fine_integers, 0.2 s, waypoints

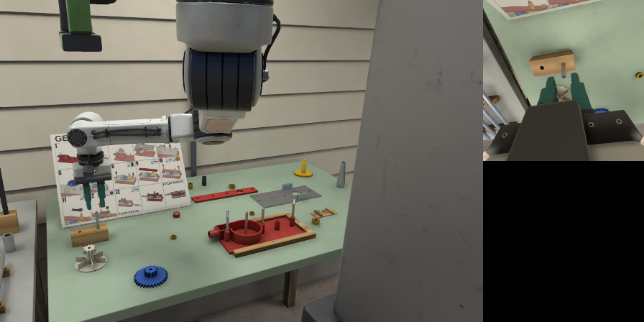R 846 164 119, 0 0 -100, 2 -100 0, 26. Base. Camera -208 242 609, 84 -43 -33, -45 -89 4
84579,16388,11920,31392,259,-25,2564,0,0,0

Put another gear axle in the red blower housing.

84601,16391,11076,31394,257,-14,2564,4,3,0
